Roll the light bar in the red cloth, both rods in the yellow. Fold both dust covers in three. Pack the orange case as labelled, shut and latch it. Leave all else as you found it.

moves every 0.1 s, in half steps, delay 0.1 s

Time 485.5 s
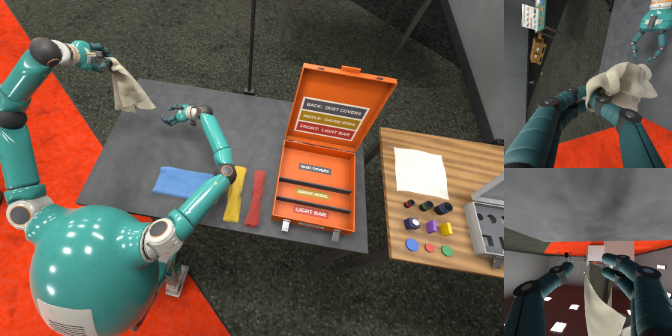C563 R411752453417546532468508406042t500470646i512528647m488528647e485735364 L379669446524566571501573432000t500507646i512495647m488497645e310678386

hold
R488504507501500502500
R473506514500500504500
R465510516500502504500
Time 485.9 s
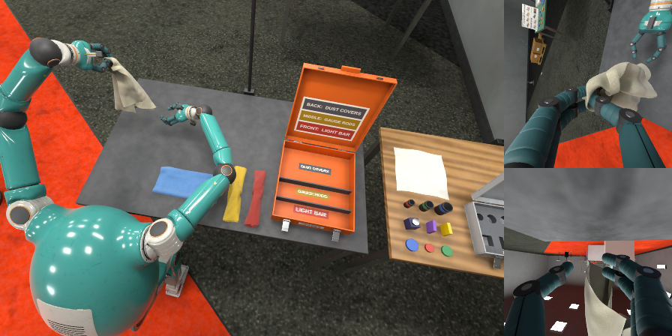C563 R409753454417545532468508406042t500470646i512528647m488528647e485736365 L379669446524566571501573432000t500507646i512495647m488497645e310678386

R468508517500502504500
R470510516501502506500
R468508517501502506500
R467510515501502506500
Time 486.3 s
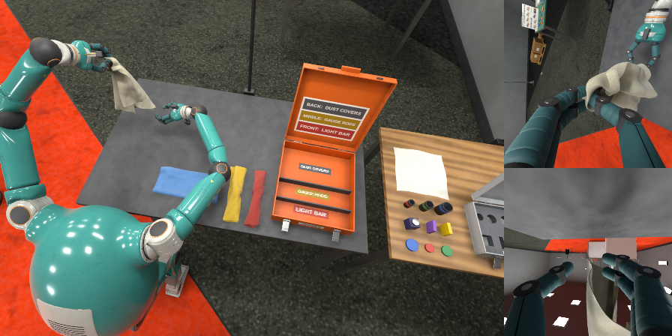C563 R402755457415541534466507406042t500470646i512528647m488528647e479738368 L379669446524566571501573432000t500507646i512495647m488497645e310678386

R467508515
R472508515502500503500e477502512
R471506513
R470508511
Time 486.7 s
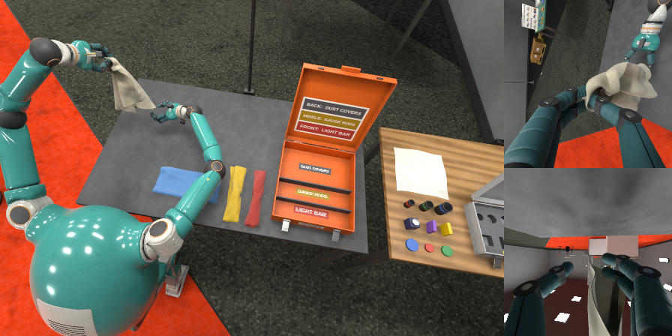C563 R396756461414538534466507406042t500470646i512528647m488528647e474740371 L379668446524566571501573432000t500507646i512495647m488497645e310678386

R470508511501502502500
R471506510
R474506511
R484504508498500501500
